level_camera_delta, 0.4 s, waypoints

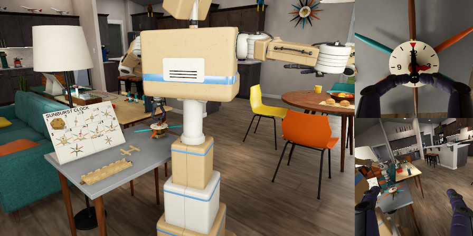R 577 143 1172, -55 14 82, 82 27 50, 126, tips 0 -74 146, 0 74 147. L -141 517 1549, 0 100 0, 69 0 72, 14, tips 0 16 129, 0 -14 130. Base. Camera 637, -1 31 95, 100 2 0

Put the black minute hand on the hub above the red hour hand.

R500500500500500500500 L499504500501499501486t500495498i500508497 B500500500
